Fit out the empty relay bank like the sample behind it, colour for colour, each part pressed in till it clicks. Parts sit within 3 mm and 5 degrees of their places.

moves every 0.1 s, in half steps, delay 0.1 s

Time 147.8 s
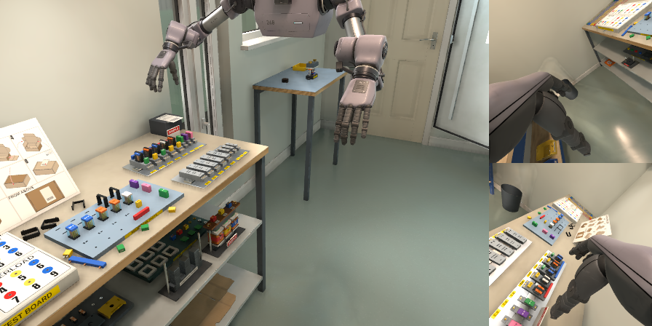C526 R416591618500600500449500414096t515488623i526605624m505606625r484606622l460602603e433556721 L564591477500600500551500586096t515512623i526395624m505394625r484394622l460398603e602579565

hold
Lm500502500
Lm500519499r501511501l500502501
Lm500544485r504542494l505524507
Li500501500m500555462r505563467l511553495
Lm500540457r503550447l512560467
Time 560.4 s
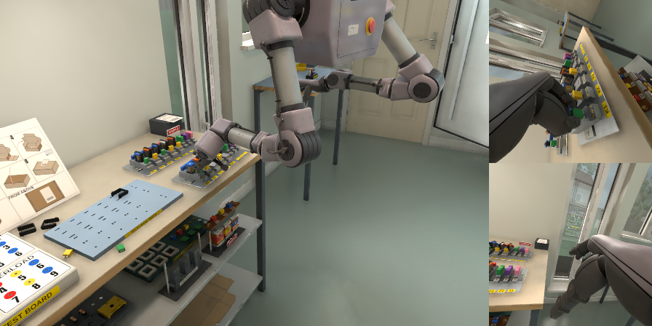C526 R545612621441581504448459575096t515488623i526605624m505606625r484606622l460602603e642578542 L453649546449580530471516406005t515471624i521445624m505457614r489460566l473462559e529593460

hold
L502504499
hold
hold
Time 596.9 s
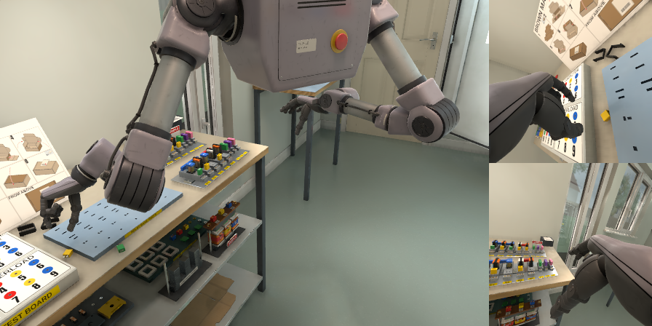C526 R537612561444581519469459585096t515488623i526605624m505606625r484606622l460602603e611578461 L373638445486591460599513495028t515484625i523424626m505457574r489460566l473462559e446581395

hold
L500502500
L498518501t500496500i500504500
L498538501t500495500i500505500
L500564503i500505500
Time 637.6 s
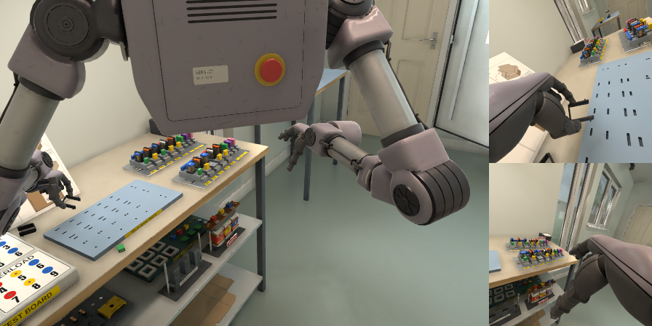C526 R526612494451581533493459591096t515488623i526605624m505606625r484606622l460602603e571578378 L359643487508596526505526403019t514477624i522432625m505455563r488457556l472460551e385584379

L593488524529538547500i499515496
L590492521527538545500
L588496520527536545500
L585498520526534543500
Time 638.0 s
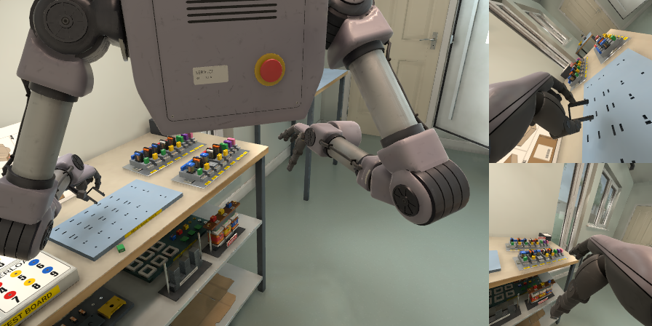C526 R526612494451581533493459591096t515488623i526605624m505606625r484606622l460602603e571578378 L378640493486588545469539414018t515477624i522431625m505455563r488457556l472459551e400591376

L579502520523532540500
L574502519524530538500
L571504519524530538500
L571506516522532539500
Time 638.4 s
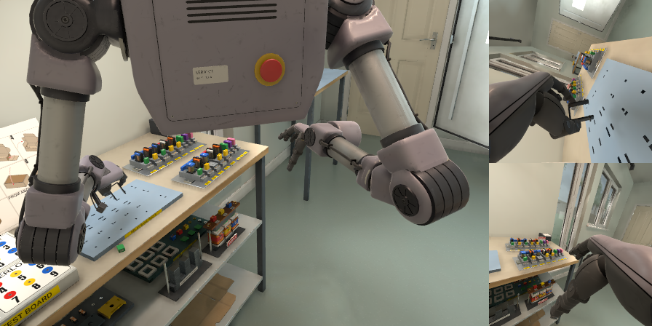C526 R526612494451581533493458591096t515488623i526605624m505606625r484606622l460602603e571578378 L396640498473570566436539434018t515477624i522431625m505455563r488457556l472459551e416596376

L569508517521532537500
L568512519522530536500
L571518519524532538500
L571522519522532539500
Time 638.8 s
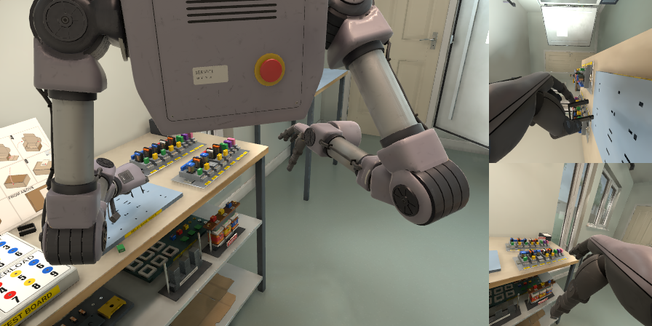C526 R526612494451581533493458591096t515488623i526605624m505606625r484606622l460602603e571578378 L410642503473550582415527455018t515477624i522431625m505455563r488457556l472459551e424598379

L557526515517526533500
L537532510512518521500
L517528504506510510500
L504518502t503486497i499514496
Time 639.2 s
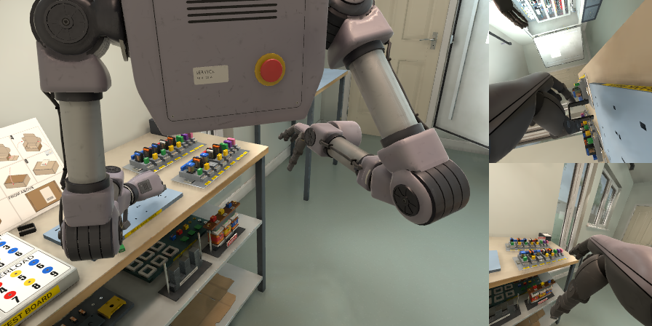C526 R526612494451581533493458591096t515488623i526605624m505606625r484606622l460602603e571578378 L419647505477537590406516469018t515477624i522431625m505455563r488457556l472459551e427599383

Lt502492499i499509498
L500502500500500500500t502494499i499507498
hold
Li499506499r500500501
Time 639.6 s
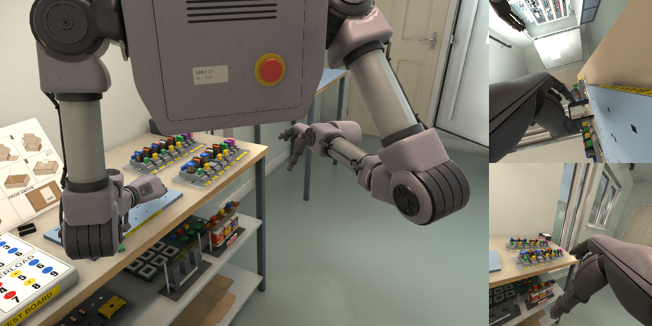C526 R526612494451581533493459591096t515488623i526605624m505606625r484606622l460602603e571578378 L419648505477537590406515470020t515478624i522431625m505455563r488457556l472459551e427599384

Lm500500501
hold
hold
L500508500
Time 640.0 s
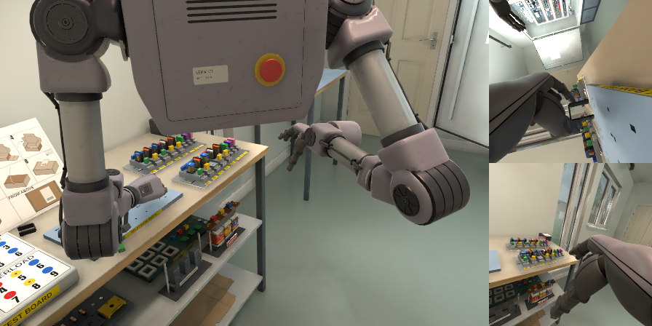C526 R526612494451581533493459591096t515488623i526605624m505606625r484606622l460602603e571578378 L419648505477537590406515470020t515477624i522430626m505455564r488457557l472459551e427599384

L502516499500498500500
L503516500
L503512500
L500508500
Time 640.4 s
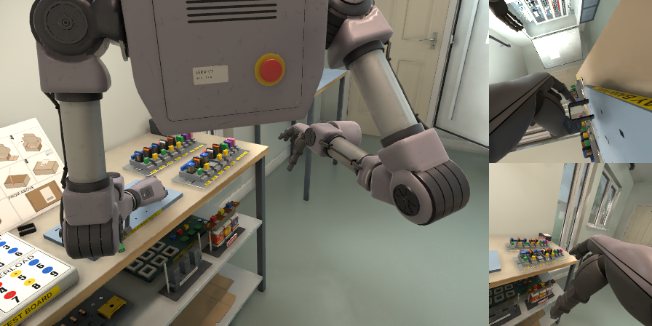C526 R526612494451581533493459591096t515488623i526605624m505606625r484606622l460602603e571578378 L420651505476537590406515469020t515477624i522430626m505455564r488457557l472459551e427599385

L500506500
L500504500
hold
hold
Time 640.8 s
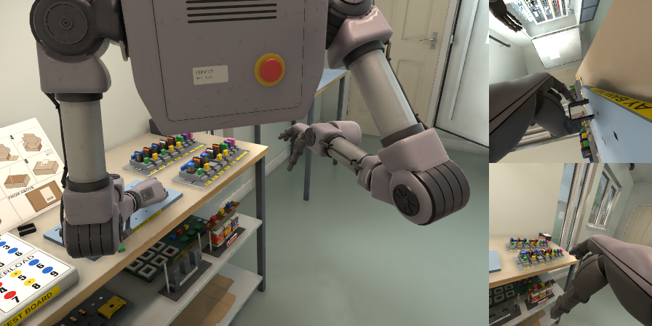C526 R526612494451581533493458591096t515488623i526605624m505606625r484606622l460602603e571578378 L420652505476537590406515469020t515477624i522430626m505455564r488457557l472459551e427599385

Lt500495499i499505499
Lt500498500i500502500
Lt500501500i500499500
hold
Lt500501500i500499500
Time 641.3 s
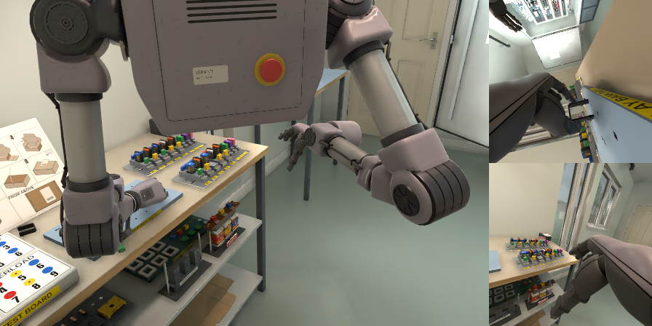C526 R526612494451581533493459591096t515488623i526605624m505606625r484606622l460602603e571578378 L420652505476537590406515469021t515479624i523429626m505455564r488457557l472459551e427599385

Lt500501500i500499500
Lt500503500i500497500
Lt500506500i500493500m500501503r500501503l500501502
Lt500506500m500500506r500501505l501502505
Lm500500506r500501505l501503506
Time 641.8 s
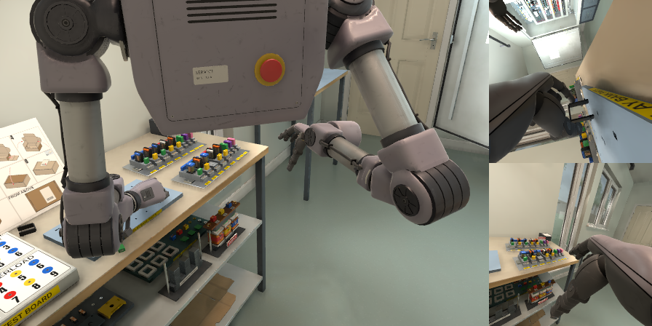C526 R526612494451581533493459591096t515488623i526605624m505606625r484606622l460602603e571578378 L420652505476537590406515469030t515484624i523423626m505456567r488458559l472461553e427599385

Lm500500506r500501505l500502505
Lm500501505r500501504l500501504
L500498500r500501503
hold
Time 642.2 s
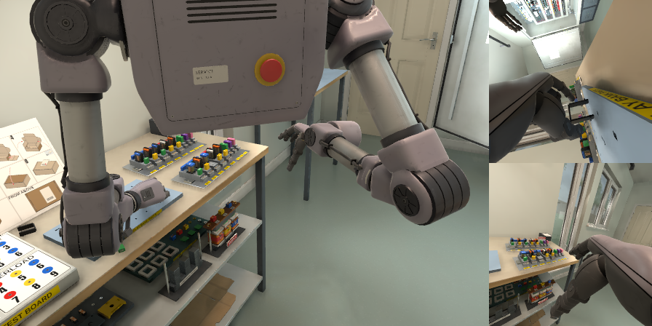C526 R526612494451581533493459591096t515488623i526605624m505606625r484606622l460602603e571578378 L420652505476537590406515469032t515486624i523422626m505457573r489459564l473463559e427599385

L500498500497500500500r500500501
L501498502490500498500r500500501
L503496503482500494500
L502494506471502490500
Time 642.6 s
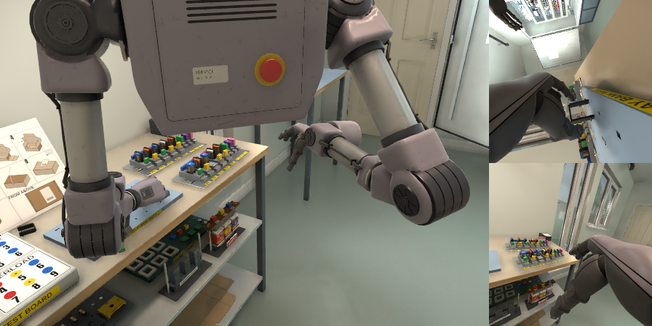C526 R526612494451581533493459591096t515488623i526605624m505606625r484606622l460602603e571578378 L420651505477544587406515468032t515486624i523422626m505457574r489460566l473463559e429600385

L501492507463502490500
L501490510456500488500
L501490510450500487500
L501492510454500489500
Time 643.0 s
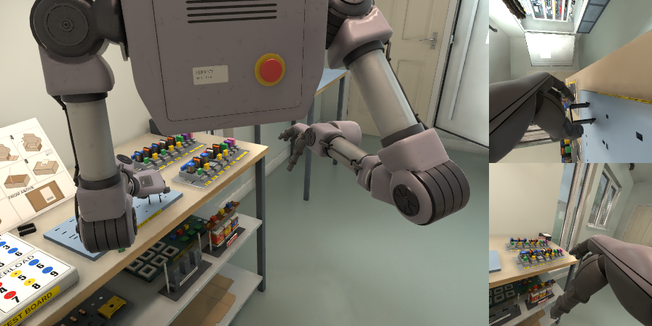C526 R526612494451581533493458591096t515488623i526605624m505606625r484606622l460602603e571578378 L421651506483569570407513465032t515486624i523422626m505457574r489460566l473463559e433600393

L499494508464500491500
L500498503476500494500
L498500501489500496500
hold
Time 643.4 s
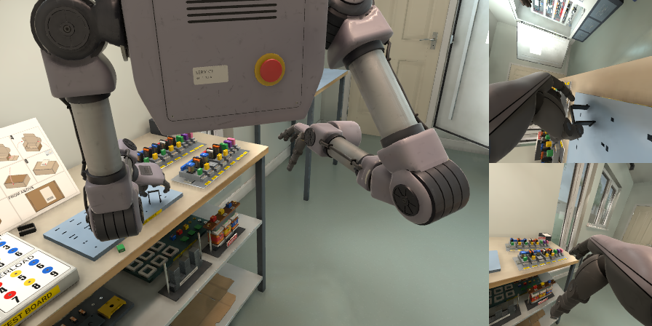C526 R526612494451581533493458591096t515488623i526605624m505606625r484606622l460602603e571578378 L420650507487582556408511463032t515486624i523422626m505457574r489460566l473463559e433600399

hold
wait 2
L500500497
L499500496
L497500497
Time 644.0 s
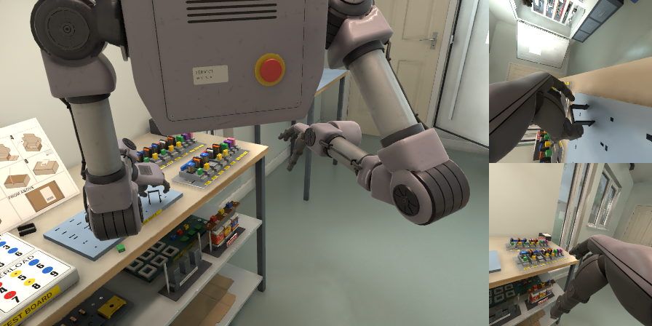C526 R526612494451581533493459591096t515488623i526605624m505606625r484606622l460602603e571578378 L420650506487582556408511463032t515486624i523422626m505457574r489460566l473463559e432600399

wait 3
Lm500505501
Lm500501505
Lm500500506
Lm500499507
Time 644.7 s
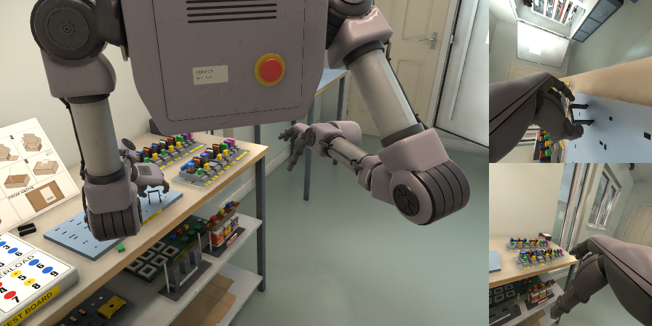C526 R526612494451581533493459591096t515488623i526605624m505606625r484606622l460602603e571578378 L420650506487582556408511463030t515486624i523422626m505459577r489460566l473463559e432600399

Lm500501505
Lm500501505
Lm500501505
Lm500501505
Lm500501504
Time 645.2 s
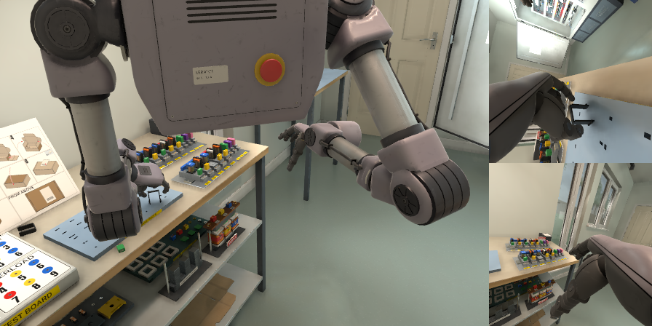C526 R526612494451581533493459591096t515488623i526605624m505606625r484606622l460602603e571578378 L420650506487582556408511463030t515486624i523422626m505460588r489460566l473463559e432600399

Lm500501504
Lm500501505
Lm500501505
Lt501493500i499507499m500500505
Li499507501m500500505
Li499508501m500500505
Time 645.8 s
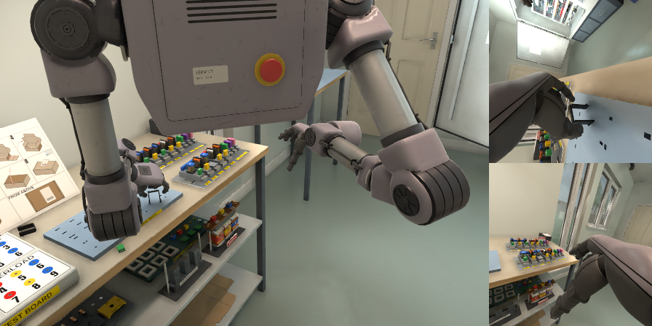C526 R526612494451581533493459591096t515488623i526605624m505606625r484606622l460602603e571578378 L420650506487582556408511463022t516481624i523427626m505461597r489460566l473463559e432600399

Li499508500m500500505
Li499511499m500499505
Li499512498m500499505
Lt501497500i499511498m500499505
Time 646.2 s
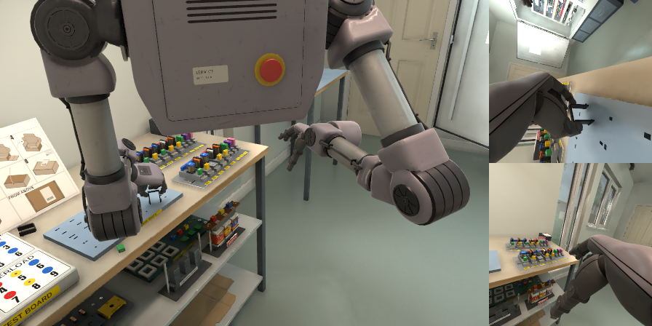C526 R526612494451581533493459591096t515488623i526605624m505606625r484606622l460602603e571578378 L420650506487582556408511463019t515482624i522435627m505461604r489460566l473463559e432600399

Lt501493500i499513497m500499505
Lt502489500i499514496m500499505
Lt503484499i499514496m500498505
Lt504480497m500498505
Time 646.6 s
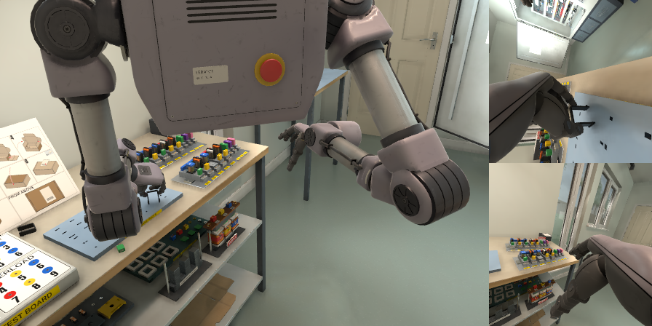C526 R526612494451581533493459591096t515488623i526605624m505606625r484606622l460602603e571578378 L420650506487582556408511463020t515484626i522438626m505459611r489460566l473463559e432600399

hold
hold
L500490500
L500474500
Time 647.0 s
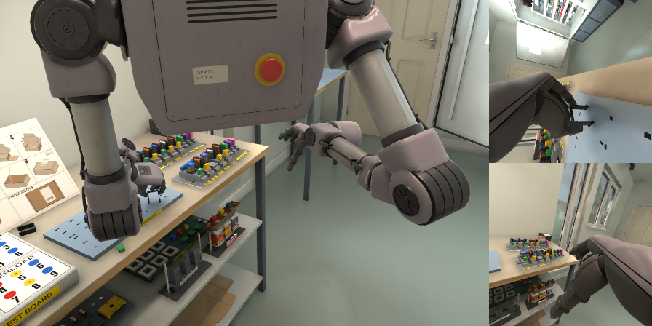C526 R526612494451581533493459591096t515488623i526605624m505606625r484606622l460602603e571578378 L420650506487582556408511463020t516481625i522436627m505457614r489460566l473463559e432600399

L501456502
L505440506500504500500
L517426520500518500500
L527422532500528500500
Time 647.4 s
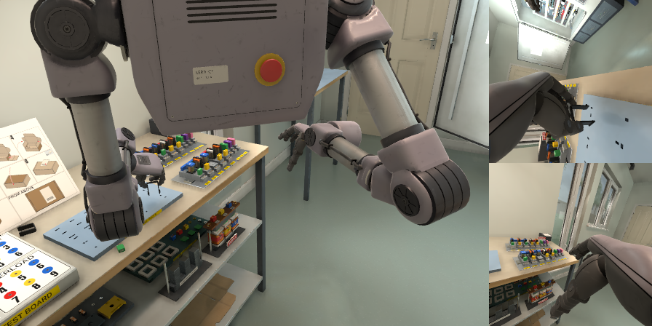C526 R526612494451581533493459591096t515488623i526605624m505606625r484606622l460602603e571578378 L422638508490582557406511468020t516481625i522436627m505457614r489460566l473463559e433600401

L530450535500532500500
L526484528499528498500
L514500517499516498500
L505502506500506500500
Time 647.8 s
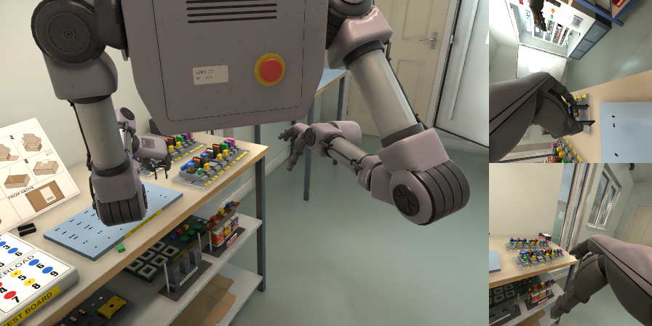C526 R526612494451581533493458591096t515488623i526605624m505606625r484606622l460602603e571578378 L427631514501582557402511486020t516481625i522436627m505457614r489460566l473463559e432599411

hold
hold
B501500499
B505503492
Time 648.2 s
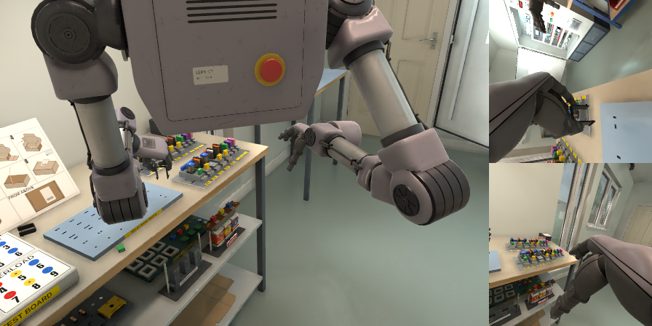C526 R526612494451581533493459591096t515488623i526605624m505606625r484606622l460602603e571578378 L427632514501582557402511486020t516481625i522436627m505457614r489460566l473463559e432599412

B512510479
B521518464
L495498504 B530524450
B537529438
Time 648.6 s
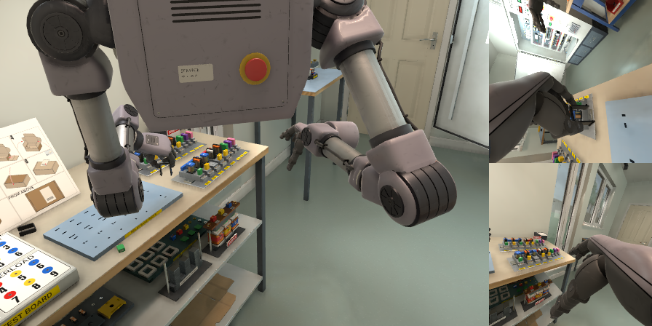C526 R527612496455581538501459591096t515488623i526605624m505606625r484606622l460602603e560578376 L430632525506582557401511495020t516481625i522436627m505457614r489460566l473463559e425599423

B541532431
B544534425
L498498501 B544534426
B544533427
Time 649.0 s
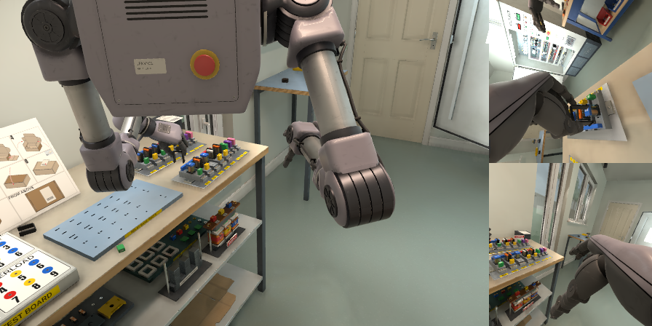C526 R528612501463581546520459589096t515488623i526605624m505606625r484606622l460602603e536578376 L439632549518582555402511516020t516481625i522436627m505457614r489460566l473463559e413599450

B540530433
B534526442
B527522453
B519515468
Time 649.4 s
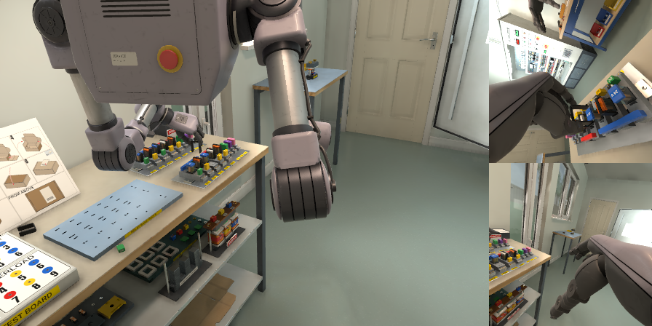C526 R530612505472581552536458584096t515488623i526605624m505606625r484606622l460602603e516578380 L451631568527582551406511533020t516481625i522436627m505457614r489460566l473463559e408599475

B509508484
hold
hold
hold
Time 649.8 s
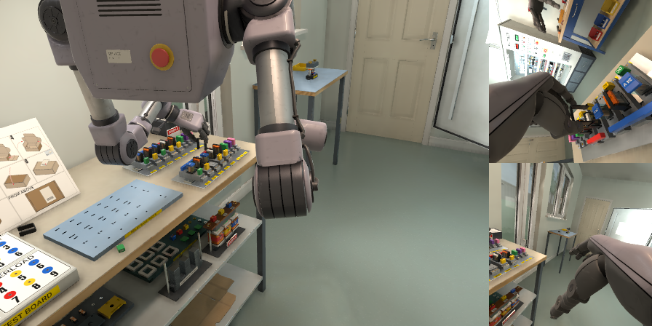C526 R530612505474581553538459583096t515488623i526605624m505606625r484606622l460602603e513578381 L453632570529582550407511536020t516481625i522436627m505457614r489460566l473463559e408599479

hold
hold
hold
L509504498500502503500
L516508497499504508500
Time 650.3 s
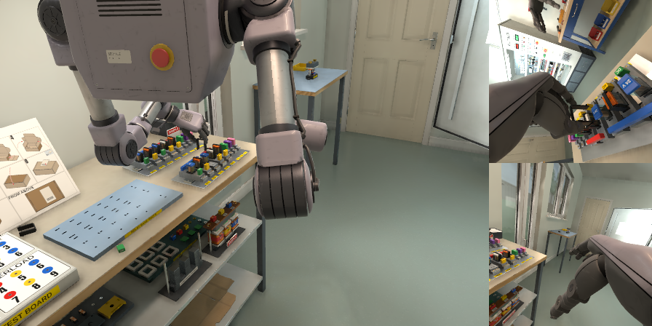C526 R530612505474581553538459583096t515488623i526605624m505606625r484606622l460602603e513578381 L453632570528582550407511536020t516481625i522436627m505457614r489460566l473463559e408599478

L514510498
L507510499500502503500
L500508500
L500504500
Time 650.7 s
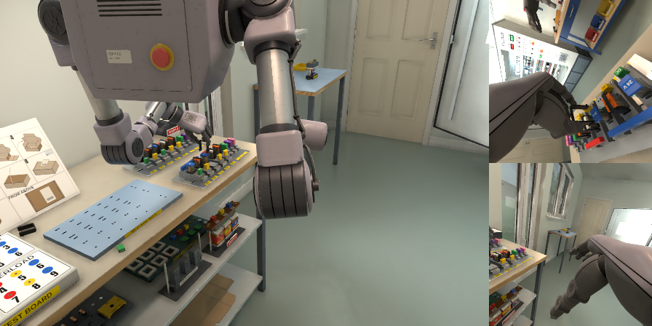C526 R530612505474581553538459583096t515488623i526605624m505606625r484606622l460602603e513578381 L455634569527583549408507538020t516481625i522436627m505457614r489460566l473463559e412599479

hold
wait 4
L500502500
L499506498
hold
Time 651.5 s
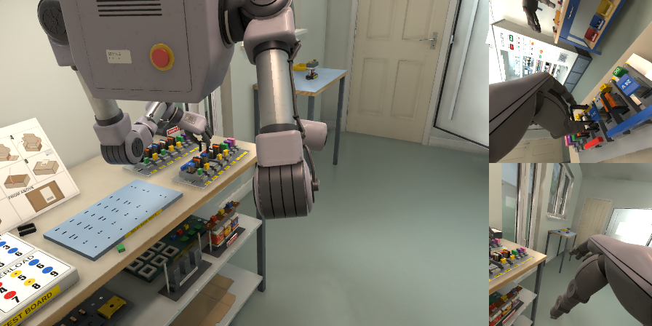C526 R530612505474581553538459583096t515488623i526605624m505606625r484606622l460602603e513578381 L456634569527583549408507538020t516481625i522436627m505457614r489460566l473463559e412599479

L499504498
L500504500
L500508500
L500516500
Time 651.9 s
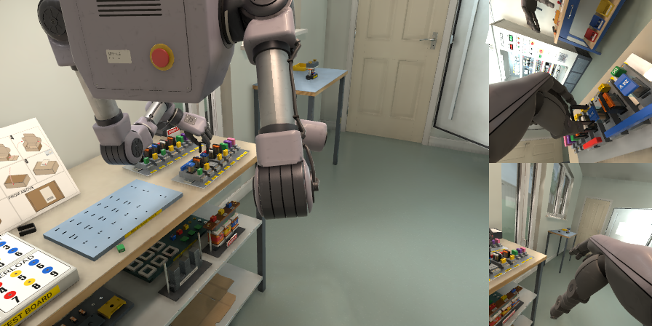C526 R530612505474581553538459583096t515488623i526605624m505606625r484606622l460602603e513578381 L455635569527583549408507538020t516481625i522436627m505457614r489460566l473463559e411599479

L500524500
L500528500
L499528498
L500524500
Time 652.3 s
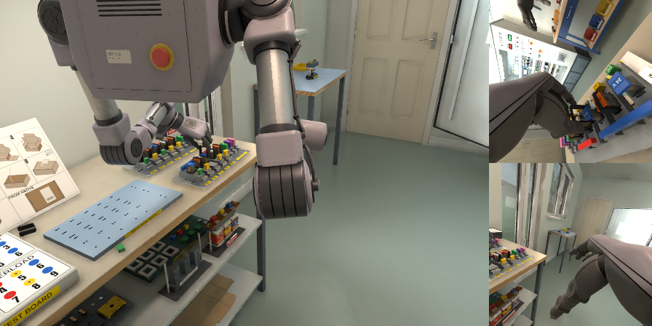C526 R530612505474581553538459583096t515488623i526605624m505606625r484606622l460602603e513578381 L455640569527583549408507538020t516481625i522436627m505457614r489460566l473463559e411599478

L500520500
L500514500
L500510500
L500506500
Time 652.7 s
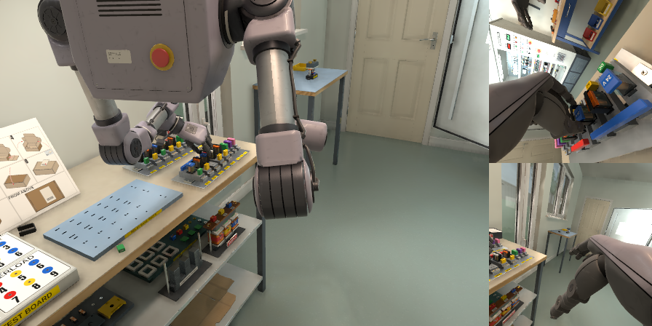C526 R530612505474581553538459583096t515488623i526605624m505606625r484606622l460602603e513578381 L455644569527583549408507538020t516481625i522436627m505457614r489460566l473463559e410599479

L500504500
L500504500
L500506500
hold
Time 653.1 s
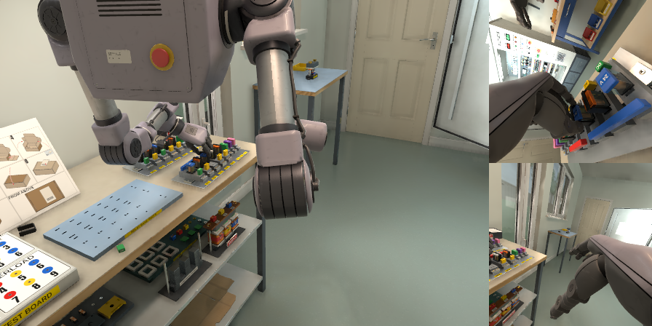C526 R530612505474581553538459583096t515488623i526605624m505606625r484606622l460602603e513578381 L455645569527583549408507538020t516481625i522436627m505457614r489460566l473463559e410599479

hold
hold
L499504498
L499510496
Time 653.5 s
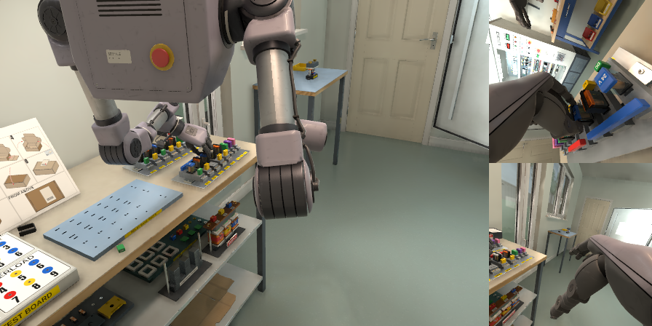C526 R530612505474581553538459583096t515488623i526605624m505606625r484606622l460602603e513578381 L455646569527583549408507538020t516481625i522436627m505457614r489460566l473463559e410599479

L499514496
L499518496t501497499
L498520494t502496498
L496524493m500498502
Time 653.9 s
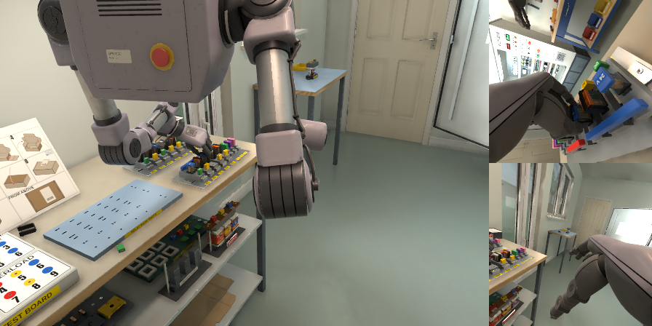C526 R530612505474581553538458583096t515488623i526605624m505606625r484606622l460602603e513578381 L456647569527582550408508538020t515484625i522438626m505459612r489460566l473463559e410599478

L495526494t502491499m500496504
L492530491t503487499m500493507
L491532489t503483500m500491508
L491536489
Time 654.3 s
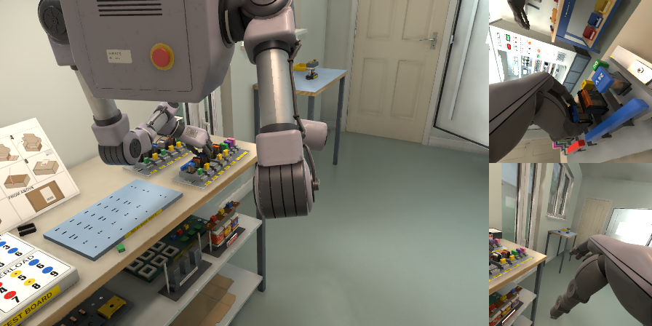C526 R530612505474581553538458583096t515488623i526605624m505606625r484606622l460602603e513578381 L456647569527582550408508538020t516484625i522438626m505459611r489460566l473463559e410599478

hold
Lt502495499m500498504
Lt502494498
hold
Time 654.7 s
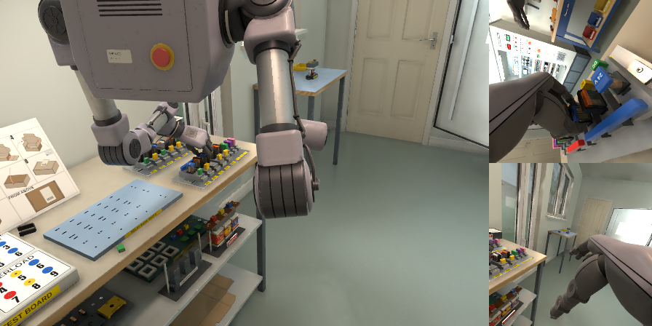C526 R531612505474581553538458583096t515488623i526605624m505606625r484606622l460602603e513578381 L456647569528582551408508538021t516485625i522438626m505460610r489460566l473463559e410599478

L491532489i499509497m500499502
L491520492t501497500i500502499m500499502
L492506496t500499501i500499500m500499501
L494498500t500500501i500499501
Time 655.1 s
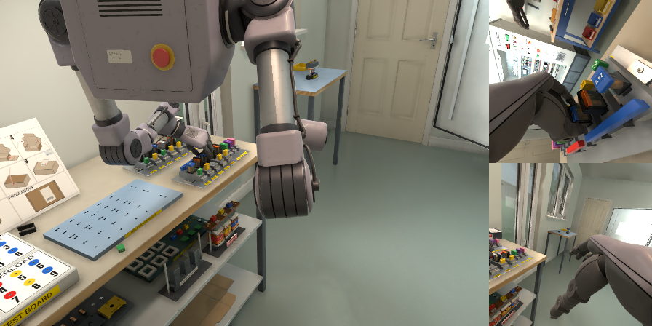C526 R530612505474581553538458583096t515488623i526605624m505606625r484606622l460602603e513578381 L456647569527582550408507538022t516485625i522437626m505460609r489460566l473463559e410599478

L496494501t500501500i500499500
hold
L500494503i500497499m500503488
L500482500i501492499m500503478
